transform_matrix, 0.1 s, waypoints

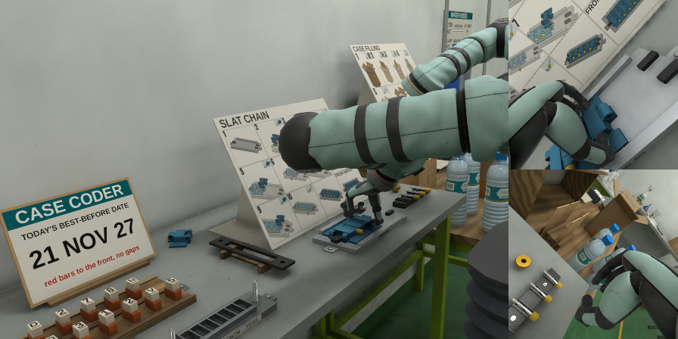R 394 -274 132, 0 0 -100, 0 -100 0, 11, tips 15 23 90, 14 56 92, 5 36 62. L 435 -3 18, 0 0 -100, -100 1 0, 24, tips 14 -14 91, 14 -63 91, 5 -38 52. Base. Camera -29 846 395, 65 -71 -25, -74 -67 -5
right matrix: 1.000 -0.001 -0.004 0.394 -0.001 -1.000 0.003 -0.274 -0.004 -0.003 -1.000 0.132; gripper: 0.011; thumb: 0.015 0.023 0.090; index: 0.014 0.056 0.092; middle: 0.005 0.036 0.062
left matrix: -0.010 -1.000 -0.003 0.435 -1.000 0.010 -0.004 -0.003 0.004 0.003 -1.000 0.018; gripper: 0.024; thumb: 0.014 -0.014 0.091; index: 0.014 -0.063 0.091; middle: 0.005 -0.038 0.052
base: 0.000 0.000 0.000

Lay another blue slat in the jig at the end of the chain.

right matrix: 1.000 -0.001 -0.004 0.394 -0.001 -1.000 0.001 -0.274 -0.004 -0.001 -1.000 0.132; gripper: 0.012; thumb: 0.014 0.023 0.090; index: 0.015 0.055 0.092
left matrix: 0.000 -1.000 -0.007 0.435 -1.000 0.000 0.004 0.000 -0.004 0.007 -1.000 0.016; gripper: 0.008; thumb: 0.014 -0.015 0.091; index: 0.014 -0.062 0.091
base: 0.000 -0.001 0.000
